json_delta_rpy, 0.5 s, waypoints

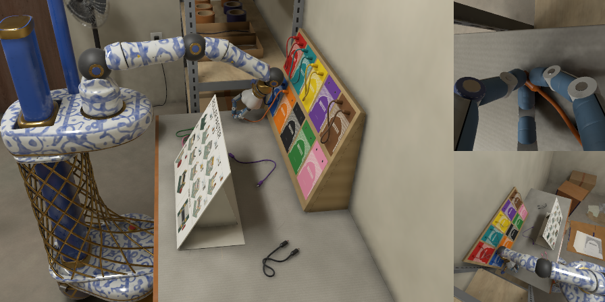R 563 134 15, -50 35 -79, 64 -46 -61, 7, tips 0 -12 146, 11 3 146, -11 3 146. Base. Camera 317 -1474 963, 10 81 -57, 99 -13 -1

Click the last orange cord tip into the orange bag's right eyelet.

{"arm": {"position": {"x": -1.3, "y": 0.8, "z": 12.5}, "rotation": {"roll": -0.1, "pitch": 0.0, "yaw": 0.0}, "grip": 0.00, "thumb": {"thumb_x": 0.0, "thumb_y": 0.4, "thumb_z": -0.7}, "index": {"index_x": -7.6, "index_y": 1.8, "index_z": -2.2}, "middle": {"middle_x": 7.9, "middle_y": 1.7, "middle_z": -1.7}}, "base": {"forward": 0.0, "left": 0.1, "turn_left": 0.0}}
